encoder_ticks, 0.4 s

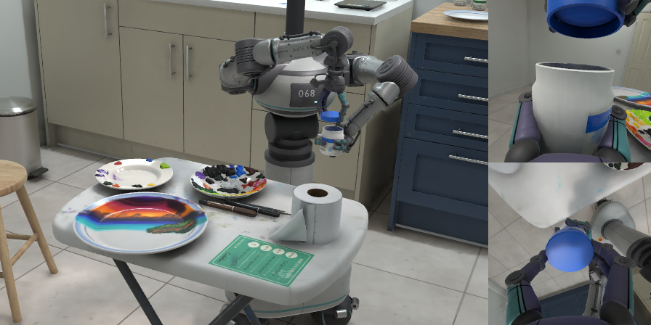R joints 116 12 88 62 -69 -104 -150, 389 -61 195, 1 0 -100, -94 -35 -1, 44, tips 0 -29 95, 8 27 96, -8 27 96. L joints 104 3 45 107 -26 84 51, 404 -65 127, 81 -52 26, -54 -84 0, 15, tips 0 16 94, 8 -11 94, -8 -10 93. Torso joints 78. Camera 1706 -710 656, -88 29 -38, 30 95 3
3364,2190,3046,2748,1258,861,347,44,0,-29,95,8,27,96,-8,27,96,3235,2085,2555,3270,1748,3008,2630,15,0,16,94,8,-11,94,-8,-10,93,78

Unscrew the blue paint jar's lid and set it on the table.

3409,2218,2944,2719,1318,888,642,30,0,11,75,8,-7,83,-8,-7,83,3229,2079,2565,3273,1777,3034,2608,0,0,-14,74,8,14,78,-8,10,85,78
